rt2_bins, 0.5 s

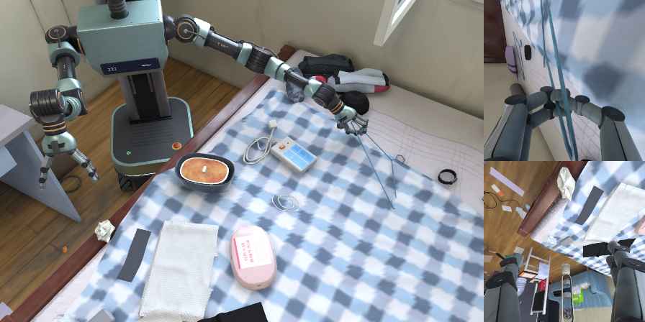R 736 -168 331, 50 0 -87, 0 100 0, 126, tips 0 -75 146, 12 74 147, -12 74 147. L 493 892 56, 44 66 -61, -34 -51 -79, 0, tips 0 2 128, 12 -1 129, -12 3 127. Camera 1536 213 1309, -62 10 -78, 18 98 -1

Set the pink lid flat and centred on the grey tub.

0 128 128 128 128 128 128 0 128 128 128 128 128 128 128 128 128 125 125 117 125 129 128 255 128 128 128 128 128 128 128 128 128
